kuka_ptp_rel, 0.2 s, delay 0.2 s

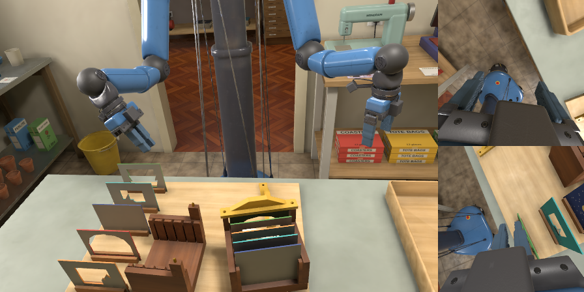R joints 16 16 97 34 -109 -73, 538 -222 170, 15 51 -85, 94 -33 -3, 14. L joints 29 16 95 0 -111 16, 468 432 122, 0 0 -100, 71 -71 0, 94. Torso joints 803. Base. Camera 1289 88 675, -82 -12 -57, -7 99 -11

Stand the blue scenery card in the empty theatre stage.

R: PTP_REL {A1 0.43, A2 0.33, A3 -0.87, A4 0.14, A5 0.11, A6 -0.51}
L: PTP_REL {A1 -0.57, A2 0.06, A3 0.01, A4 -0.25, A5 -0.08, A6 0.49}
SET_base({forward 13.8, left -23.1, turn_left 1.80})
